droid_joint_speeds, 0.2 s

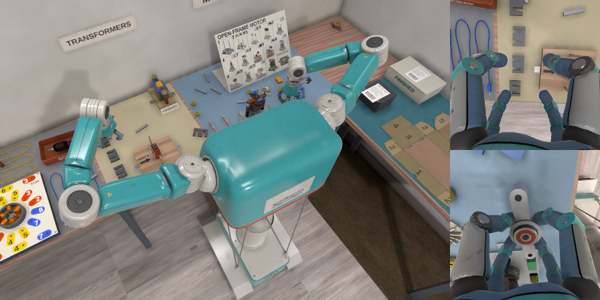R joints 84 90 -92 137 -92 69 112, 323 -330 48, 0 1 -100, -65 76 1, 32, tips 0 -22 122, 23 0 122, 0 23 122, -22 0 122. L joints 97 115 -79 124 -78 79 -9, 374 461 230, 32 3 -95, 73 -64 22, 60, tips 0 37 123, 37 0 123, 0 -37 123, -37 0 123. Torso joints 365. Base. Camera -385 391 1128, 47 -26 -84, -47 -88 1

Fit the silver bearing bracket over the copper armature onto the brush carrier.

[0.43, 0.26, 0.38, 0.03, 0.73, 0.48, -0.21, 0.87, 0.000, 0.000, 0.000, 0.000, 0.000, 0.000, 0.000, 0.000, 0.000, 0.000, 0.000, 0.000, 0.00, 0.00, 0.00, 0.00, 0.00, 0.00, 0.00, 0.52, 0.000, 0.000, 0.000, 0.000, 0.000, 0.000, 0.000, 0.000, 0.000, 0.000, 0.000, 0.000, 0.000, 0.000, 0.000, 0.00]
